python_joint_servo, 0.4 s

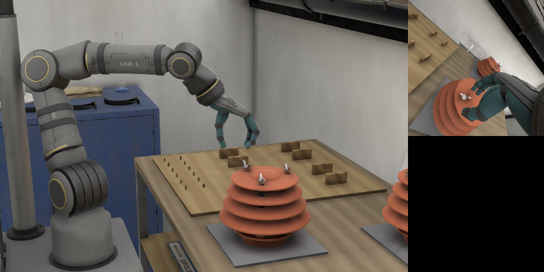R joints 61 -35 38 119 33 54 -20, 401 -30 218, 1 0 -100, 97 -23 1, 39, tips 13 13 104, 20 65 106, 5 65 105. Torso joints 472. Base. Camera -31 -1295 628, 26 92 -28, 96 -28 -1
arm.servo_j([1.070, -0.613, 0.656, 2.082, 0.570, 0.944, -0.351])
arm.gripper.move(0.039)
arm.move_thumb(0.013, 0.013, 0.104)
arm.move_index(0.020, 0.065, 0.106)
arm.move_middle(0.005, 0.065, 0.105)
torso.move(0.472)
base.move(0.000, 0.000, 0.000)

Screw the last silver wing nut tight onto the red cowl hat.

arm.servo_j([0.891, -0.576, 0.394, 2.050, 0.646, 1.134, -0.767])
arm.gripper.move(0.040)
arm.move_thumb(0.013, 0.013, 0.105)
